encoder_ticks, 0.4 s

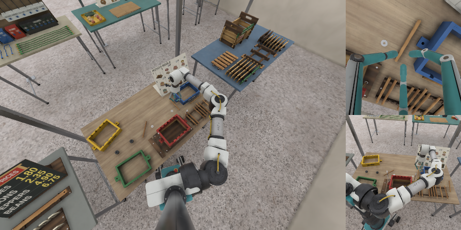R joints 97 33 -99 59 -85 85 -87, 688 -201 126, -1 -1 -100, 39 -92 0, 28, tips 0 -20 200, 18 10 200, -18 10 199. Torso joints 309. Base. Camera 98 -23 1053, 42 -11 -90, -26 -97 0
3148,2418,925,2720,1084,3020,1061,28,0,-20,200,18,10,200,-18,10,199,309,0,0,2048

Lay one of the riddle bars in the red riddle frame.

3068,2387,920,2637,1065,2944,992,28,0,-21,200,18,10,200,-17,10,200,309,0,0,2048
